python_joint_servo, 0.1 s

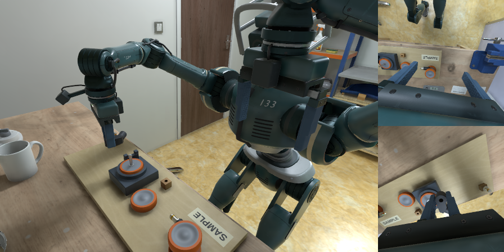R joints 121 19 -111 67 -60 94 46, 539 -125 129, 0 -1 -100, -6 -100 1, 25. L joints 158 41 -121 93 -42 107 -135, 361 229 277, 0 0 -100, 0 100 0, 110. Torso joints 266. Base. Camera 663 420 449, -52 -72 -47, -82 58 2
right.servo_j([2.116, 0.338, -1.936, 1.171, -1.046, 1.634, 0.810])
right.gripper.move(0.025)
left.servo_j([2.757, 0.717, -2.118, 1.625, -0.727, 1.861, -2.354])
left.gripper.move(0.110)
torso.move(0.266)
base.move(0.000, 0.000, 0.000)

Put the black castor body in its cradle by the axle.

right.servo_j([2.099, 0.335, -1.872, 1.239, -1.076, 1.637, 0.535])
right.gripper.move(0.000)
